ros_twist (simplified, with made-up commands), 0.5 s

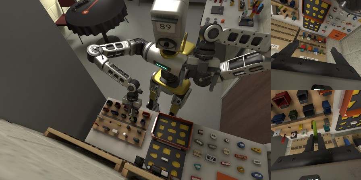R 405 -25 173, 47 16 -87, -32 95 0, 13. L 198 227 466, 49 22 -85, -40 92 0, 110. Base. Camera 565 285 969, -33 -43 -84, -64 76 -13

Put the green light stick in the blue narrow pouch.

right_twist: {linear: {x: -0.071, y: 0.097, z: -0.023}, angular: {x: 0.00, y: 0.00, z: 0.00}}
right_gripper: {position: 0.009}
left_twist: {linear: {x: 0.000, y: 0.000, z: 0.000}, angular: {x: 0.00, y: 0.00, z: 0.00}}
left_gripper: {position: 0.110}
cmd_vel: {linear: {x: 0.000, y: 0.000}, angular: {z: 0.000}}
